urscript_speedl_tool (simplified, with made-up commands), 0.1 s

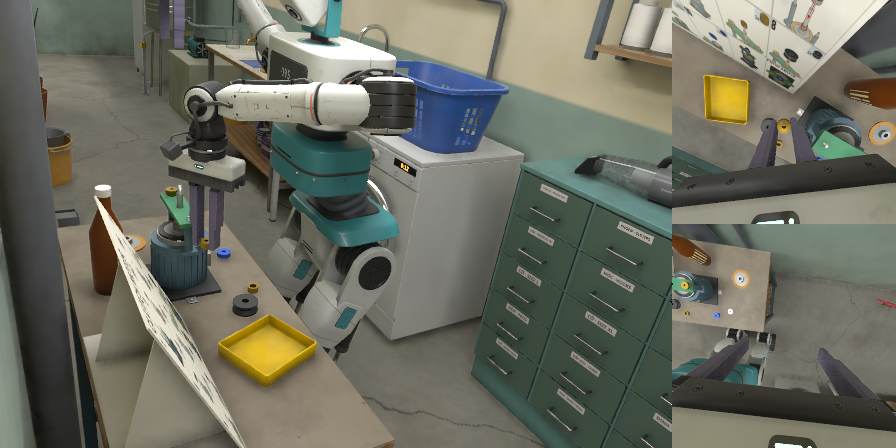R -390 227 1462, 0 100 0, -48 0 88, 128. L -186 496 922, 0 100 0, -93 0 38, 24. Base. Camera 1432, 5 43 90, 99 -11 0

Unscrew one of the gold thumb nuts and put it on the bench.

right: speedl(in_tool([0.000, 0.000, 0.000, 0.00, 0.00, 0.00]), a=5)
right: rq_move(0)
left: speedl(in_tool([0.016, -0.031, 0.057, 0.00, 0.00, 0.70]), a=5)
left: rq_move(255)
set_base([0.000, 0.000, 0.00])
